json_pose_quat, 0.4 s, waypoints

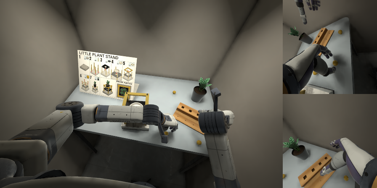R 499 -270 993, 64 6 -76, 9 -100 0, 96, tips 15 -12 123, 21 106 124, 4 106 125, -13 107 122, -28 104 102. L 420 -71 874, 0 0 -100, -50 87 0, 40, tips 15 -19 124, 24 -75 126, 6 -74 125, -10 -40 66, -22 -39 59. Base. Camera 127 15 1480, 65 13 -75, 19 -98 0
{"right": {"position": [0.499, -0.270, 0.993], "rotation": [0.016, -0.938, -0.043, -0.343], "gripper": 0.096, "thumb": [0.015, -0.012, 0.123], "index": [0.021, 0.106, 0.124], "middle": [0.004, 0.106, 0.125], "ring": [-0.013, 0.107, 0.122], "little": [-0.028, 0.104, 0.102]}, "left": {"position": [0.420, -0.071, 0.874], "rotation": [0.001, -0.259, 0.966, 0.001], "gripper": 0.040, "thumb": [0.015, -0.019, 0.124], "index": [0.024, -0.075, 0.126], "middle": [0.006, -0.074, 0.125], "ring": [-0.010, -0.040, 0.066], "little": [-0.022, -0.039, 0.059]}, "base": [0.000, 0.000, 0.000]}

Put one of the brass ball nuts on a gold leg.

{"right": {"position": [0.498, -0.270, 0.993], "rotation": [0.017, -0.938, -0.044, -0.344]}, "left": {"position": [0.421, -0.071, 0.840], "rotation": [0.001, -0.258, 0.966, 0.001], "gripper": 0.041, "index": [0.023, -0.075, 0.126], "middle": [0.006, -0.075, 0.125], "little": [-0.022, -0.039, 0.060]}}
